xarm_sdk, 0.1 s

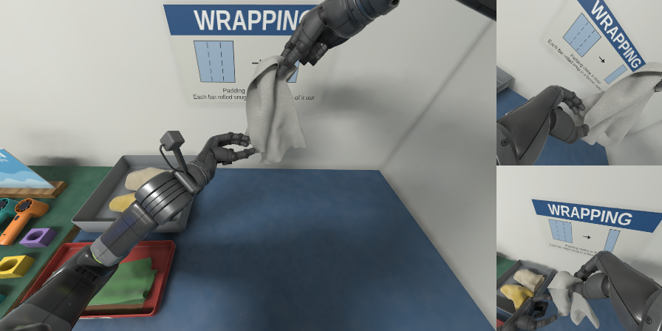R 481 -70 1292, 0 57 -82, 100 1 0, 0, tips 17 37 126, 24 51 126, 7 51 126, -10 43 56, -22 42 51. L 443 3 1124, 37 -92 -15, -93 -38 5, 28, tips 15 -25 125, 24 -68 126, 6 -68 125, -10 -40 66, -21 -39 59. Base. Head 0 42. Camera 92 0 1396, 72 0 -69, 0 -100 0
right.set_servo_cartesian([480.8, -70.3, 1291.8, 179.9, -35.0, 90.5])
right.set_gripper_position(0)
right.move_thumb(16.8, 37.4, 126.0)
right.move_index(23.6, 50.8, 125.9)
right.move_middle(6.8, 50.5, 126.0)
right.move_ring(-10.2, 43.3, 55.9)
right.move_little(-21.8, 41.8, 51.0)
left.set_servo_cartesian([442.9, 3.2, 1124.5, 162.9, -81.0, -51.0])
left.set_gripper_position(250)
left.move_thumb(14.9, -25.2, 124.6)
left.move_index(24.1, -68.4, 125.6)
left.move_middle(6.0, -68.4, 125.3)
left.move_ring(-9.9, -39.9, 66.1)
left.move_little(-21.5, -39.0, 59.2)
base.move(0.0, 0.0, 0.0)
head.move(0.1, 42.0)

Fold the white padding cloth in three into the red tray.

right.set_servo_cartesian([480.8, -70.3, 1291.6, 179.9, -35.0, 90.5])
right.move_thumb(20.5, 82.2, 101.9)
right.move_index(17.8, 30.3, 116.3)
right.move_middle(3.6, 31.0, 113.4)
right.move_ring(-10.3, 43.6, 55.6)
right.move_little(-21.3, 41.3, 51.7)
left.set_servo_cartesian([443.3, -6.1, 1123.8, 163.3, -81.0, -51.4])
left.set_gripper_position(249)
left.move_thumb(14.9, -25.7, 124.1)
left.move_middle(6.0, -68.6, 125.4)
left.move_ring(-9.9, -39.9, 66.2)
left.move_little(-21.3, -39.1, 59.3)
